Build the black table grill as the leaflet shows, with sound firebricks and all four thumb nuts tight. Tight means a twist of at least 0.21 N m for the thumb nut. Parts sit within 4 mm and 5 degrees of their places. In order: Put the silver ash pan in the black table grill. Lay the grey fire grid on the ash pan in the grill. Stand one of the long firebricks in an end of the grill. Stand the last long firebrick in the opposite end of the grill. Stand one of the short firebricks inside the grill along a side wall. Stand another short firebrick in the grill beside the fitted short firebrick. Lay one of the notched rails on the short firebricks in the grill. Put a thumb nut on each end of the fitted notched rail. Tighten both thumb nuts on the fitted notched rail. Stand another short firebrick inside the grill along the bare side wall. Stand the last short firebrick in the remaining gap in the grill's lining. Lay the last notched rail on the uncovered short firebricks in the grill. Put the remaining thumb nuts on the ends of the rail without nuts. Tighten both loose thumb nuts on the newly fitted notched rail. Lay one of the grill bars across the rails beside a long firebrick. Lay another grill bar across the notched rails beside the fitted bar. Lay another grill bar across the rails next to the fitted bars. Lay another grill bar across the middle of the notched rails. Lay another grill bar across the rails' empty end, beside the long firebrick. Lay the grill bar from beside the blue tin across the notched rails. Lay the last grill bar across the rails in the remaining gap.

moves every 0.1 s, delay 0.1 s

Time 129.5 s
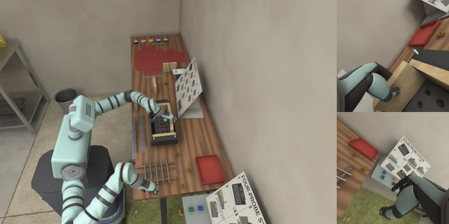C546 R481745354500600500598500478031t513509604i513569605m505537562e412723305 L507761475516599505401516504013t511470603i517444605m504445605e434748529

L499500500
L500500501i498528487
L500501501t506467482m501514494
L499503500t506469483i498526488
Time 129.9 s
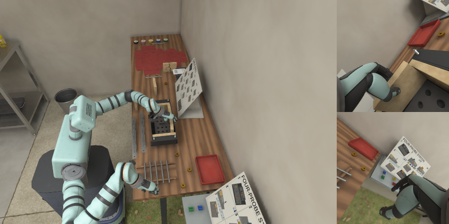C546 R482745354500600500598500478031t513509604i513569605m505537562e412723305 L507761475515599505401515504013t511471603i518444606m503445605e434747529

L499506500
L499508500t506471485i498525490m501513495
L499509500i498524490m501512495
Lt505472486
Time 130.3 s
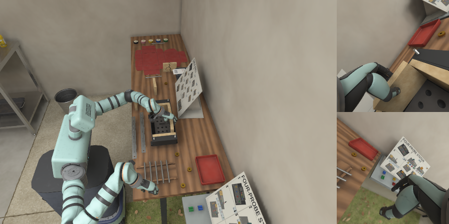C546 R481744354500600500598500478031t513509604i513569605m505537562e412723304 L507761475516599505401515504013t511471603i519444606m503445605e434748529

hold
hold
L498504500t505471485i496525489
L498500500
L500500500t505470484i496526488m501514494
